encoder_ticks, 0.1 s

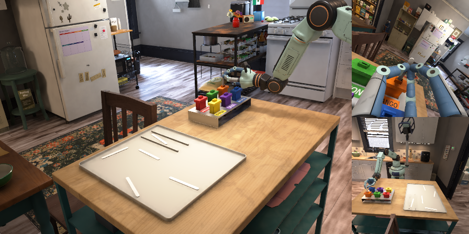R joints 14 56 91 -20 -66 100, 758 -108 158, 100 9 1, 9 -100 0, 0, tips 0 -11 145, 4 4 145, -5 4 144. Torso joints 306. Base. Camera -38 1077 574, 64 -66 -40, -74 -67 -6
2203,2690,3087,1816,1301,3188,0,0,-11,145,4,4,145,-5,4,144,306,0,0,2048

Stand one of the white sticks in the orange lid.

2203,2690,3087,1816,1303,3189,0,0,-10,142,2,1,139,-3,1,139,305,0,0,2048
